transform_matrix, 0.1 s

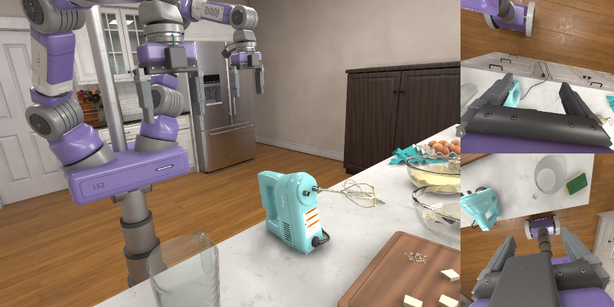R 503 2 367, 0 0 -100, 0 -100 0, 94. L 281 371 371, 0 0 -100, 0 100 0, 94. Camera 979 -208 427, -79 55 -28, 59 81 -8
right matrix: 1.000 0.000 0.000 0.503 0.000 -1.000 0.000 0.002 0.000 0.000 -1.000 0.367; gripper: 0.094
left matrix: -1.000 0.000 0.000 0.281 0.000 1.000 0.000 0.371 0.000 0.000 -1.000 0.371; gripper: 0.094

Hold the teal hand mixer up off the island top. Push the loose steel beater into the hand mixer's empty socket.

left matrix: -1.000 -0.004 0.000 0.282 -0.004 1.000 0.000 0.371 0.000 0.000 -1.000 0.370
